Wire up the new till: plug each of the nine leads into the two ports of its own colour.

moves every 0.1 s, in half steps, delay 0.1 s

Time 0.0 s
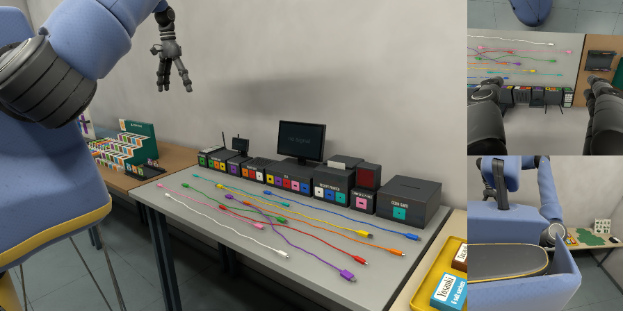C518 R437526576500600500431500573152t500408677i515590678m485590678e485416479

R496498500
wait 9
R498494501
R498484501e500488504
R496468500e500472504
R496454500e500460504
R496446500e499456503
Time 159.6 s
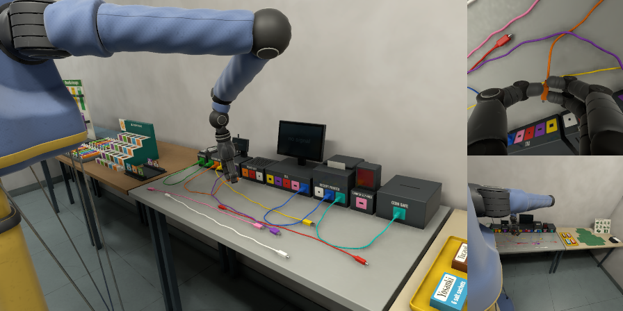C518 R486623557511599502475501597004t500486658i515511658m485513660e518489468

R501514589502440499500e496504563
R509522582502448499500
R515524569502464499500
R516526556502480499500
R512518538502492499500
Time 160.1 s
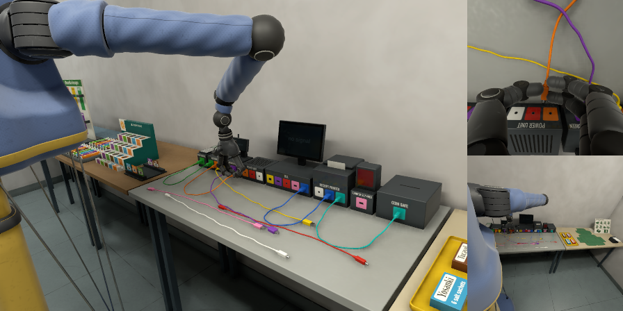C518 R487628579508599506432501574004t500486658i515511658m485513660e516491486

R506510521
R502502510
hold
hold
hold
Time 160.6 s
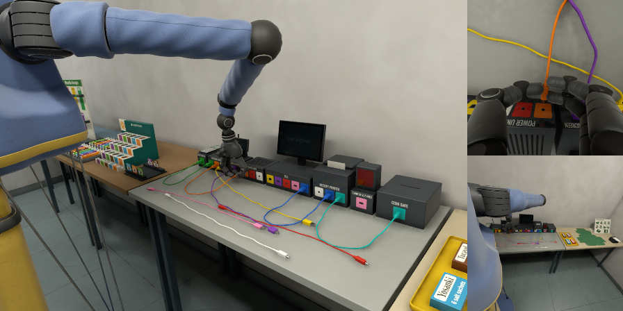C518 R489631585508599507430500571004t500486658i515511658m485513660e515493490

R507498506497494503500
R516500513495490504500
R520498518495490504500
R517498517
R512496515
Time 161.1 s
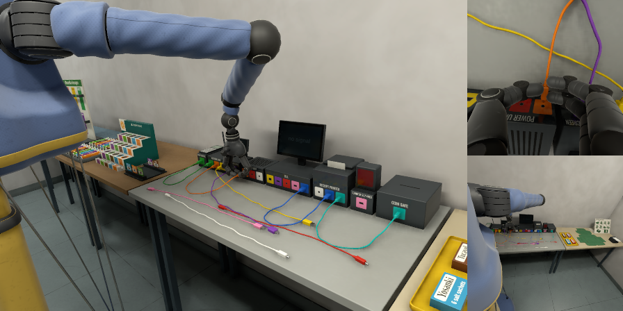C518 R493632588505600505426500567004t500486658i515511658m485513660e515492493

R508496510e499496509
R505496509
R508496510
R509496512
R511496513
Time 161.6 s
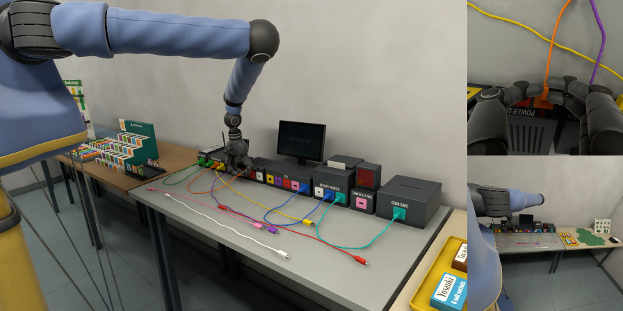C518 R495632590504600505426500567004t500486658i515511658m485513660e515492495

R511496513
R510496511
R505494507
R504494505
R501494502
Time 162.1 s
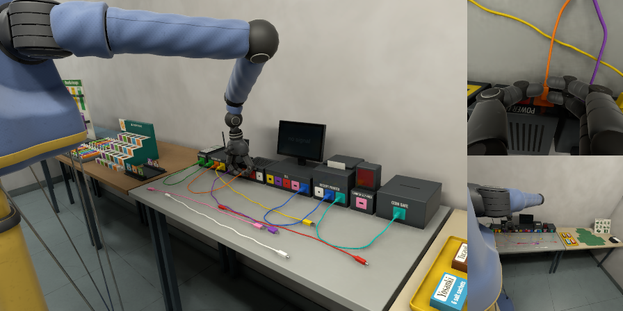C518 R496632591505600505426500567004t500486658i515511658m485513660e514492496

R497494497500500500500
hold
hold
hold
Rt500513491i500491495m500487493
R497494499t500502497i500501499m500498497
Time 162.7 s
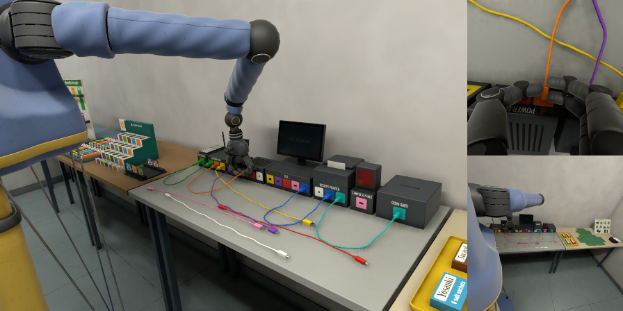C518 R496632591505600505425500567004t500486658i515511659m485513660e515492496

Rt500494500i500507501m500505499
Rt500493501i500508502m500506500
Rt500493501i500507502m500505500
R496496500t500497501i500503501
Rm500501500
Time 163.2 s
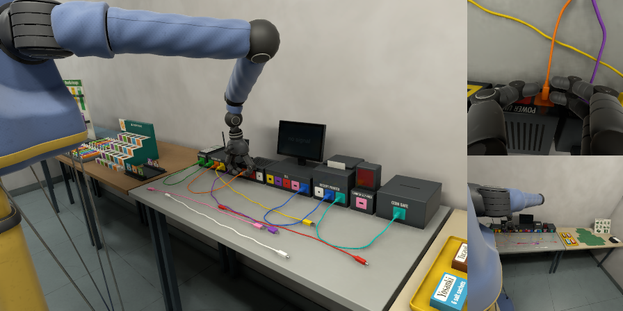C518 R496631590505600505426500567018t500479659i515519660m485520660e515492495

R496496500t500501500
R497486497m500499500
R495476491500502500500
R491466476500512500500
R488464455500522500500
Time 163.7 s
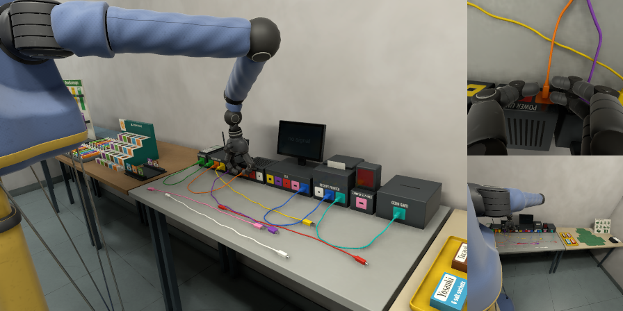C518 R495629589505600505426500568018t500479659i515520660m485519660e515491494

R490470433500538500500e510488445
R492480422500552500500
R502486418500562500500
R508490418499566503500
R515492420499566503500
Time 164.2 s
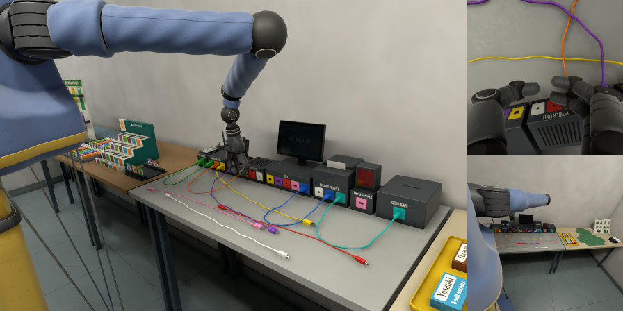C518 R494623571506600503461500592018t500479659i515520660m485519660e517488479

R520492420498566501500e501500429
R526494420498566501500e500492432
R527496424500566500500
R532498424500566500500
R534500424500566500500
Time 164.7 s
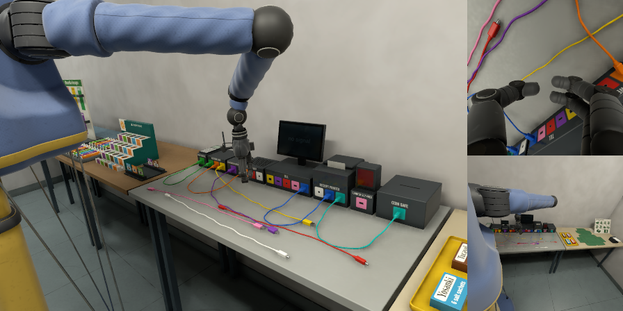C518 R501622551506600499520499598018t500479659i515520660m485519660e518488460

R536502425500566500500
R537502427500564500500
R537504427500562500500e489496436
R536508429500558500500e489492442
R533512432500542500500
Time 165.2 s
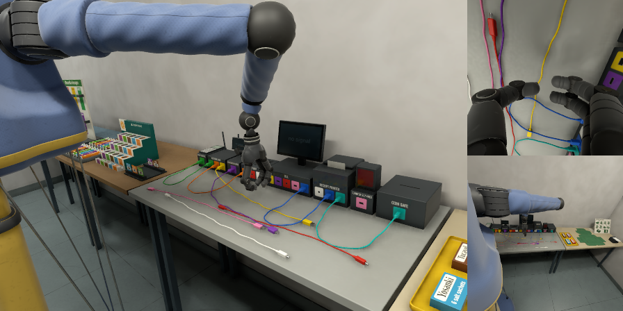C518 R511624531504600497570499571018t500479659i515520660m485519660e515488441

R526518439500526500500
R517516453
R509510473
R502504489
R499500496
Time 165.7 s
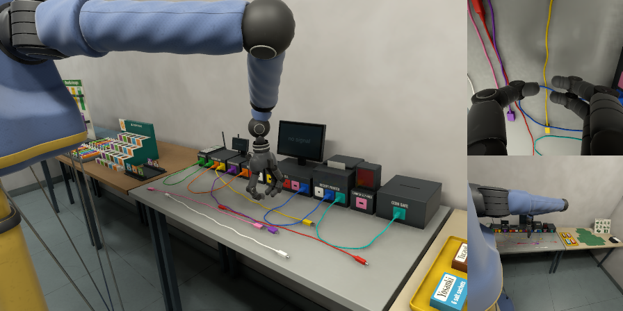C518 R517628519503600496581500558018t500479659i515520660m485519660e513487430

hold
hold
R492506503500502500500
R488516509500506500500
R484528514501508502500
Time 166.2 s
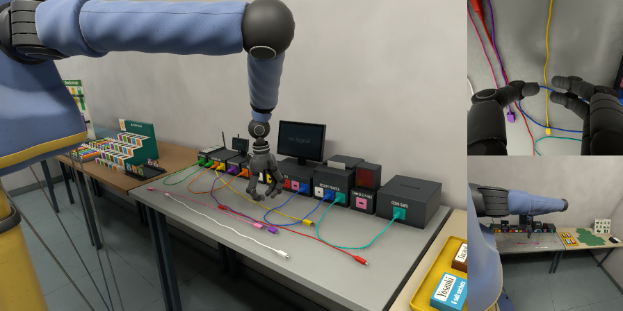C518 R516629520503600496582500558018t500479659i515520660m485519660e513488430

R483536517501510502500
R483538513
R488532507500504500500
R494520500
R496512500
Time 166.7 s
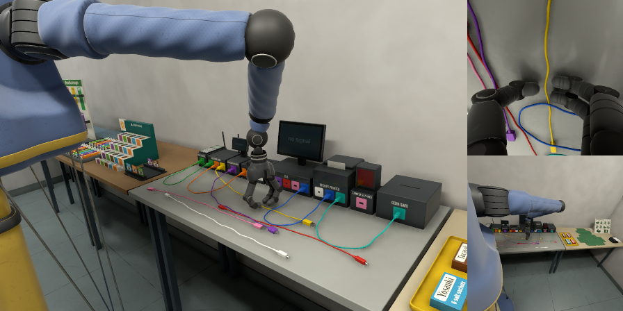C518 R513639523502600496585501553018t500479659i515520660m485519660e514492436

R498504501502500499500
hold
hold
Rt500504500i500497501m500496500
Ri500496501m500495500
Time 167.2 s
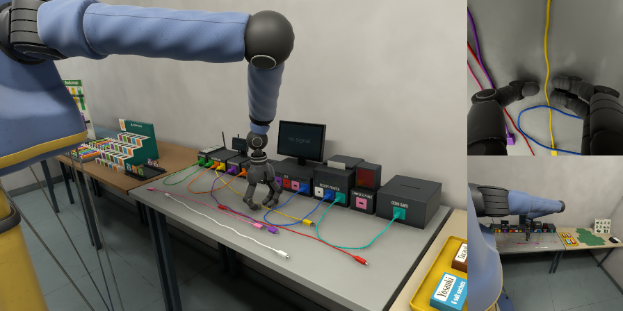C518 R514640523502600497585500553017t500479659i515519659m485519660e514493436

Rt500504500i500496501m500495500
Rt500504500i500496501m500495500
Ri500496501m500495500
Rt500503500i500496501m500495500
Rt500504500i500496501m500495500
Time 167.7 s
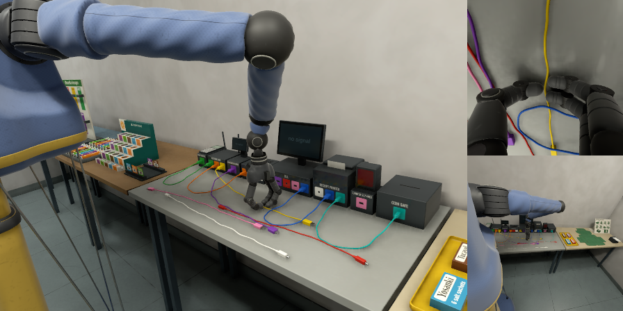C518 R514640523502600497585500553004t500486658i515513660m485511660e514493436

Rt500504500i500496500m500495500
Rt500504500i500496501m500495500
Rt500504500i500496501m500495500
Rt500504500i500496501
Rt500500499i500495500
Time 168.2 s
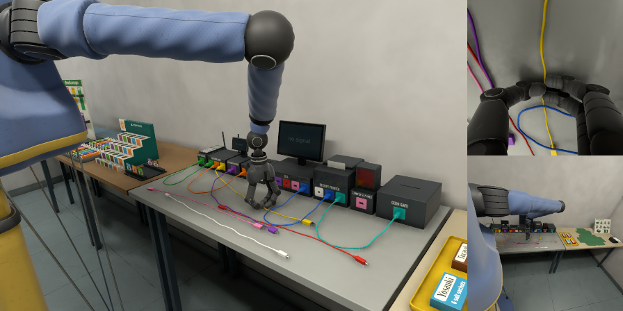C518 R514640523502600497585500553000t500490659i515508660m485506661e514493436

Rt500501499i500499500m500498499
Rt500504497i500497498m500495497
R495500498t500508496i500495497m500493496
Rt500510494i500493496m500492495
Rm500492495
R497494499
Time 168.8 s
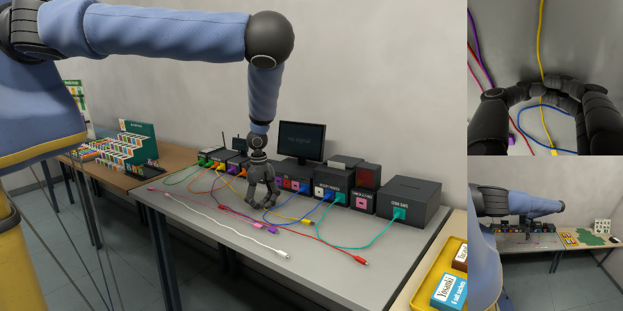C518 R513640523502600497585500553000t500491659i515506659m485505660e514493436

R496490500
R492480503
R486474509
R477470517e504490511
R464472524500498500500
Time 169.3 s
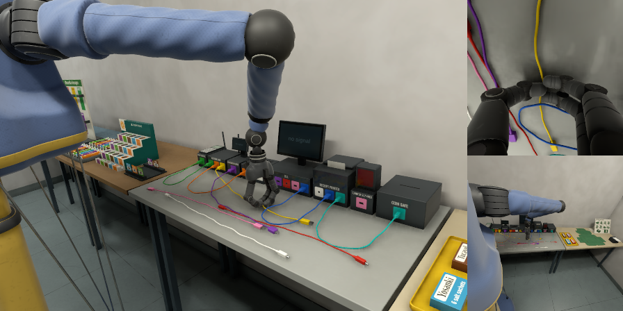C518 R512637523502600497585500553000t500491658i515506659m485504660e514492435

R454476530500494500500
R449484536500490500500
R444490538500484500500
R440494539498482501500
R439496542498480501500e508508550
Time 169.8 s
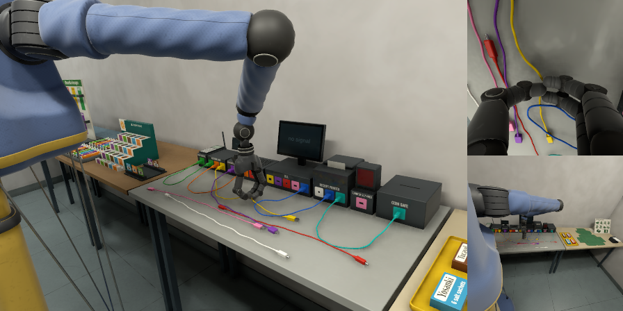C518 R501632532502600497581500558000t500491658i515505659m485504660e515492442

R439496542500478500500e507506553
R439496542500478500500
R438498540500478500500
R439496542501478502500
R439498542501480502500
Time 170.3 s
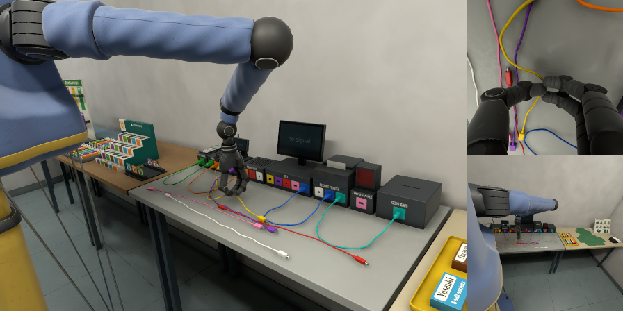C518 R486632542503600497568500573000t500491658i515505659m485504660e517495456

R442500539500482500500e500510558
R447504535500482500500
R456510531500488500500
R465518521500494500500
R474522516
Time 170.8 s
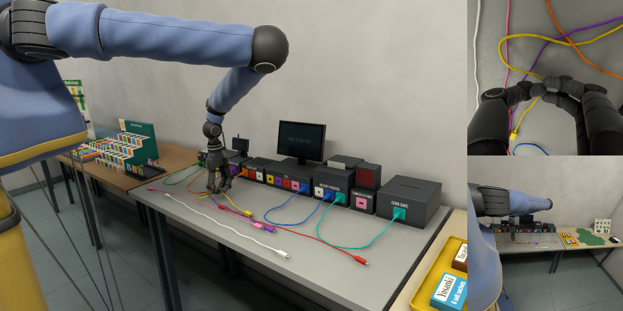C518 R472634552503600497556501583000t500491658i515505659m485504660e516498471

R479524512500498500500
R484518508
R489512504
R494504502
hold
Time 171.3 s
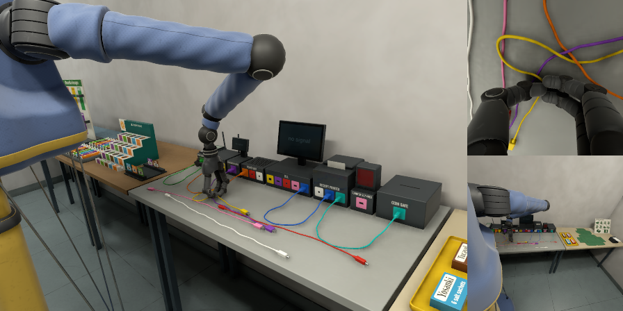C518 R468639555503600497555501584000t500491658i515505659m485504660e515503477

hold
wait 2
R498496501t500502497i500501499m500499498
Rt500491499i500512500m500512499
Rt500482502i500520501m500520500
R497496499t500483503i500518502m500519501
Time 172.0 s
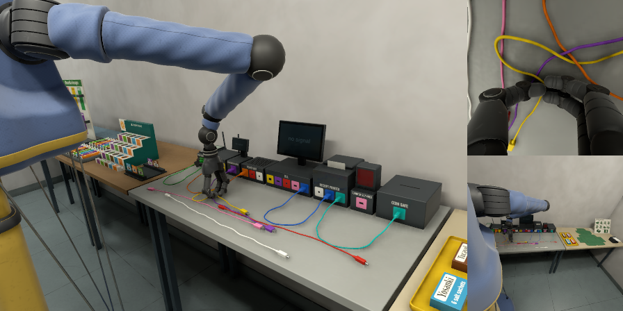C518 R468640555503600497555501584001t500487657i515511659m485510659e515503477

Rt500490501
Rt500495499
Rt500498499
hold
hold
R496494500t500501500
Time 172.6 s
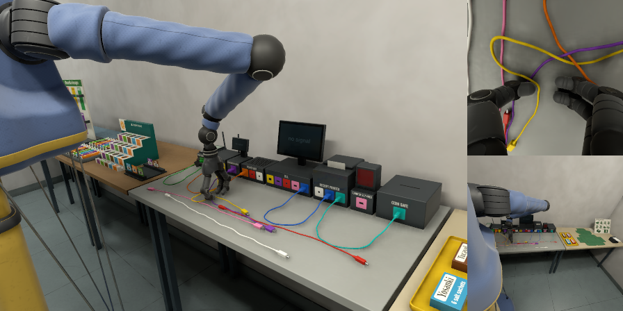C518 R468639555503600497555501584031t500472658i515525660m485525660e515503477

R497484499
R499470498
R510454492500502500500e507472478
R522444483499504498500e509462467
R543440471499506498500e508458448
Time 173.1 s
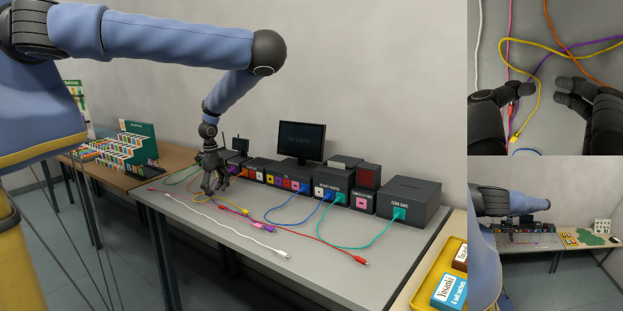C518 R470633554503600498555500583030t500473658i515525660m485525660e516500475

R561446456497510497500
R581462442496516495500
R595478433496518495500
R601492428496520495500e495478417
R600498431493520494500
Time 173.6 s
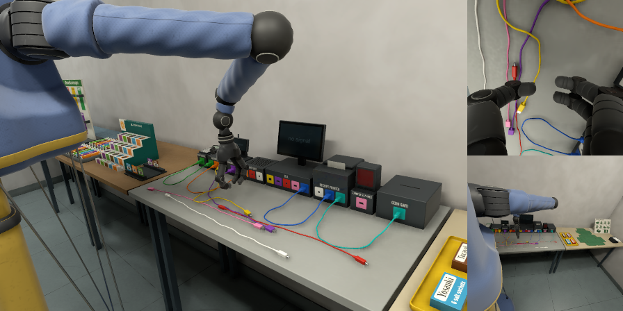C518 R489623541505600495565500576030t500473658i515525660m485525660e517491456

R589498440496516495500
R571494450497510497500
R550492462499506496500
R528490477
R511494490
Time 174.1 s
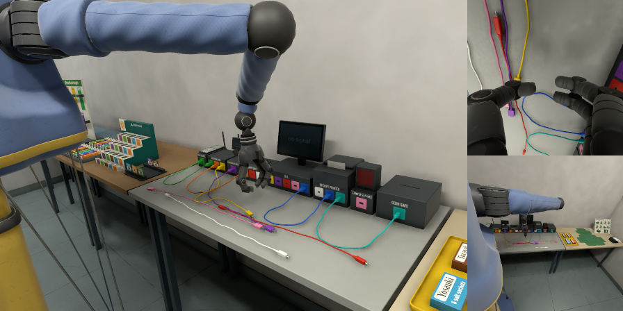C518 R509623527507599492573500568030t500473658i515525660m485525660e515487441

hold
hold
hold
hold
hold
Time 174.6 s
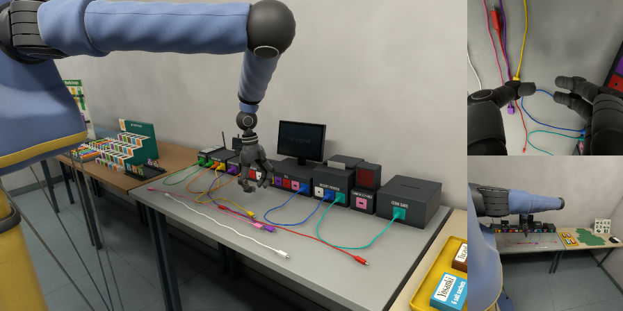C518 R510622527508599492573500569030t500473658i515525660m485525660e515487439

hold
hold
hold
hold
hold
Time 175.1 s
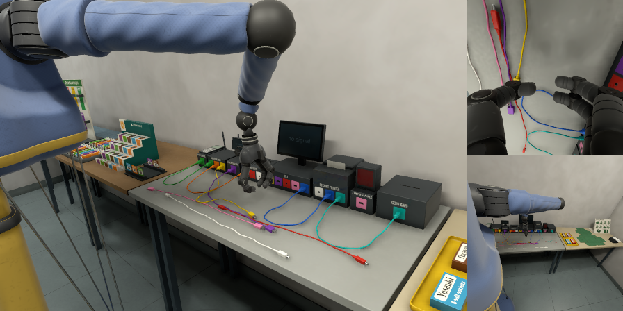C518 R510622527508599492573500569030t500473658i515525660m485525660e515487439

hold
hold
R494500489500504500500
R489504476500508500500
R478514453500514500500e493500469
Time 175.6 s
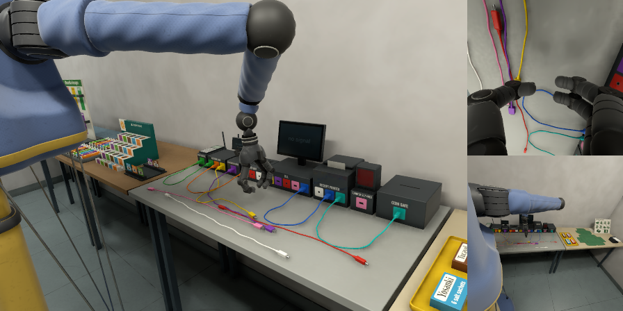C518 R509623525508599491574500567030t500473658i515525660m485525660e515487439

R471520434500522500500e489500453
R468522424500524500500e485500444
R470522430500522500500
R477516449500516500500
R484510468
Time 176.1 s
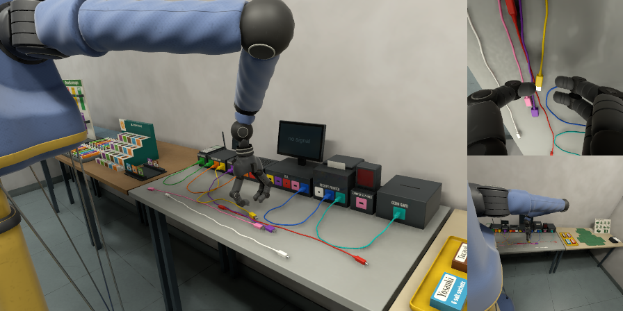C518 R503629509506599490585500553030t500473658i515525660m485525660e512487428

R493502486500504500500
hold
hold
hold
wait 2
R495500515503500501500t500501500i500499500m500499500
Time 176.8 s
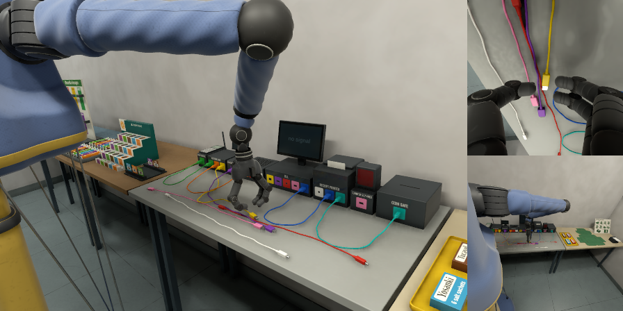C518 R502630506506599490586500550030t500473658i515525660m485525660e511487424

R490506529506504504500t500504499i500496499m500497499
R486516543508506505500t500501499i500498499m500498499
R487524545510506505500t500504498i500496498m500496498
R490532531t500500501i500499500m500499500
R492534514504502500500t500503499i500497499m500497499
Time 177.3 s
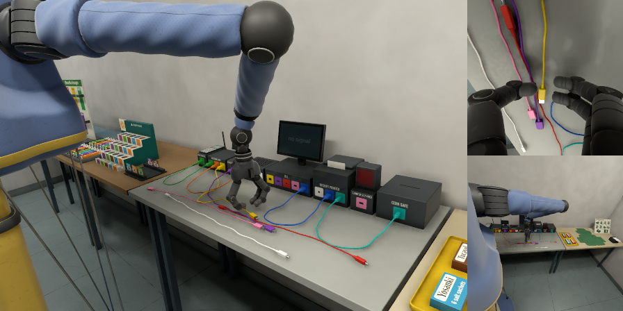C518 R500633514502600495588501548024t500476657i515523659m485523659e512490429

R494526500t500499501i500501501m500501501
R493514492t500499501
R494504483
R498500473500500500500
R506498466497500499500t500498502
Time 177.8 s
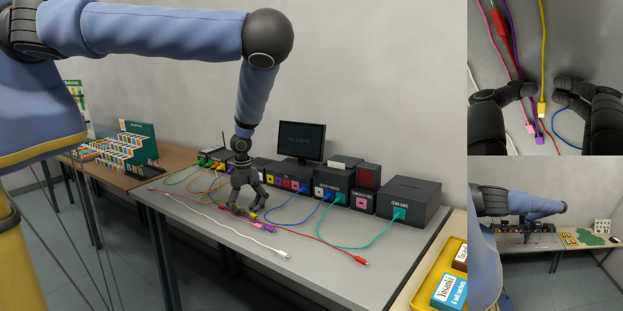C518 R499640515502600496588500547023t500477657i515522660m485522660e512492430

R513500465495500498500
R510500475492500495500t500498502e503496508
R505500485489500493500
Rt500498501
Ri500501501
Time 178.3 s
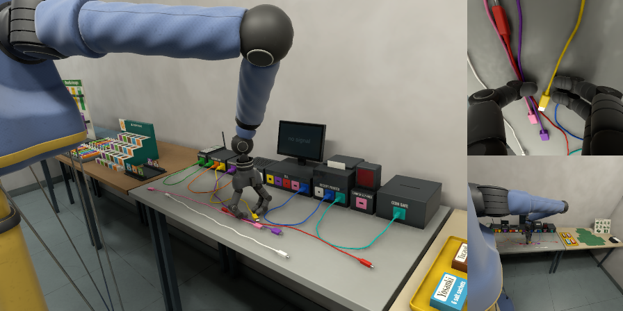C518 R501639508504600491588500547024t500476659i515522659m485523660e512491429

R499500496
hold
R499500496499500498500i500502502
R500500494499510498500
R504500492499520498500i500503502
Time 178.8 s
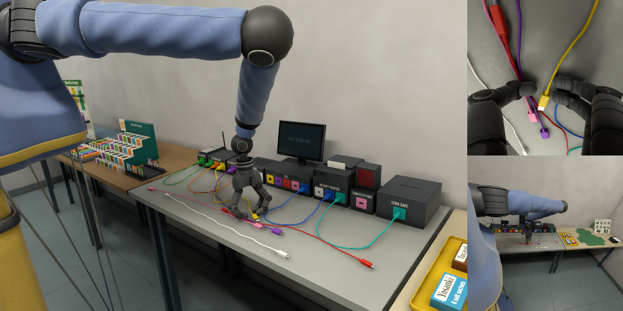C518 R501639508505599490589500547025t500475659i515522659m485523660e512491430

R506500487499528498500
R509500484499530498500
R509500484498522501500t500500501i500503502
R506500487
R501502491
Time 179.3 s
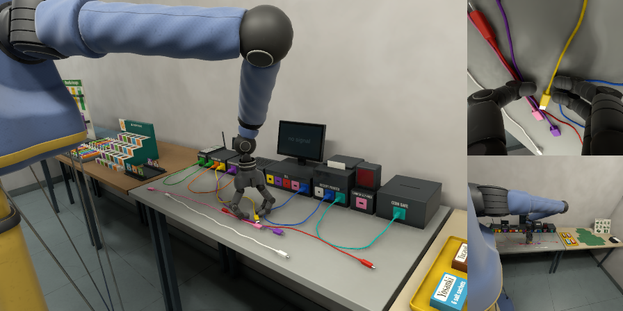C518 R503639506503599489596500527026t500474659i515522659m485523660e512491428

R498502494499500498500t500501500i500503502
Ri500504503
hold
R499500496t500498500i500506503m500503501
R499490496i500507503
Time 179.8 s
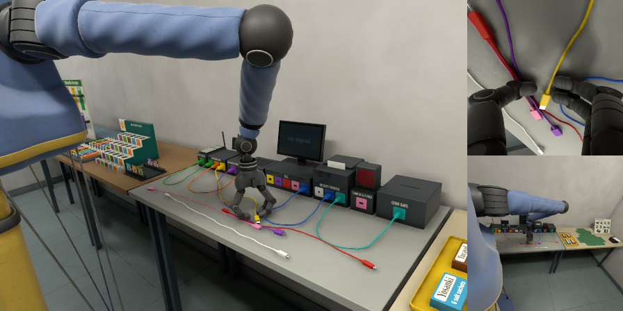C518 R504639505503599489596500526025t500475659i515523659m485523660e512491427

R500480496t500497499i500507503m500502500
R501464491
R500452487i500498499
R501456485t500501500i500497498
R501470487i500497498
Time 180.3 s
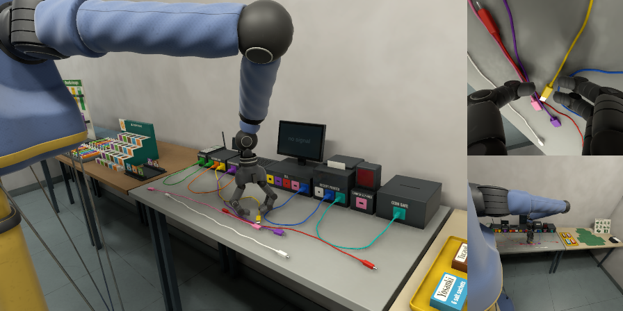C518 R504633503503599489596500526032t500472658i515529662m485525660e511489423

R500486489i500498499
hold
hold
hold
hold
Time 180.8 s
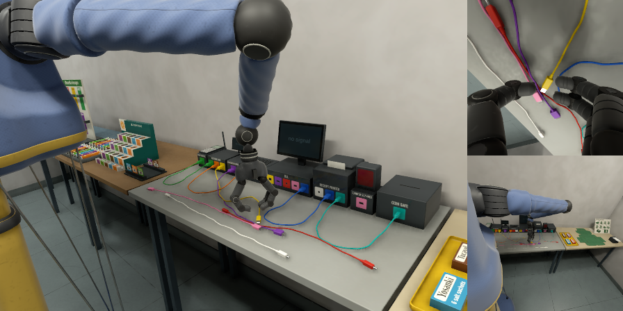C518 R505630501503599489596500526030t500473658i515526660m485525660e510487420

hold
Re497508492
hold
Re495516493
hold
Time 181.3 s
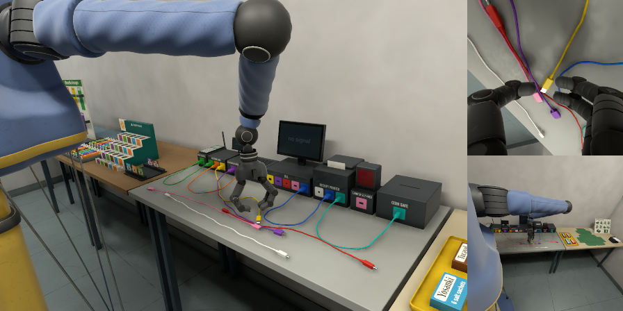C518 R505630501503599489596500526030t500473658i515526660m485525660e509488419

Re495516491
hold
R496498500e493518488
Re493518488
hold
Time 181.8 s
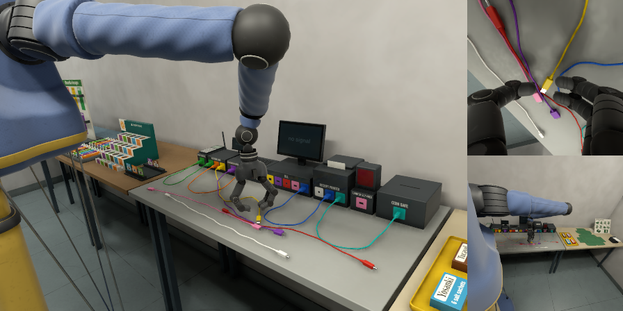C518 R505630501503599489596500526030t500473658i515526660m485525660e508492418

Re495512493
hold
Re494514489
hold
Re494514489
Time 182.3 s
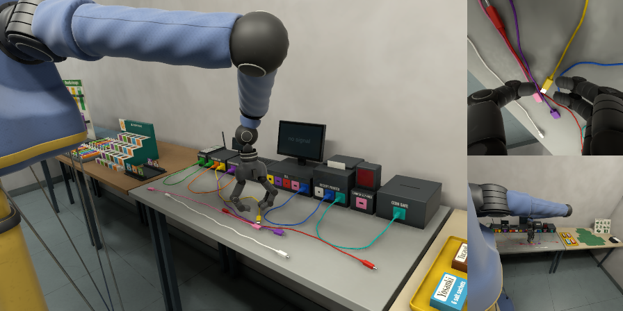C518 R505630501503599488596500526030t500473658i515526660m485525660e507495416

Re494516489
Re493520492
hold
Re495512491
Re493518492
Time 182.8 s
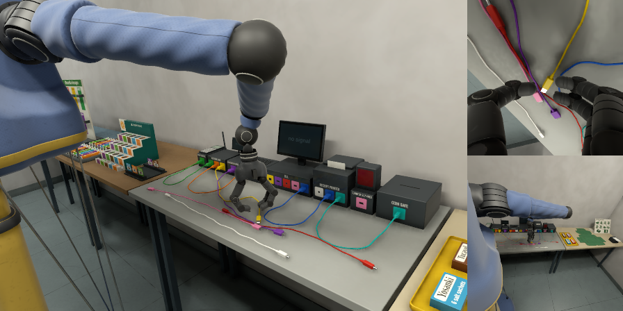C518 R505630501503599488596500526030t500473658i515526660m485525660e506499414

hold
Re493516494
hold
Re492518490
hold
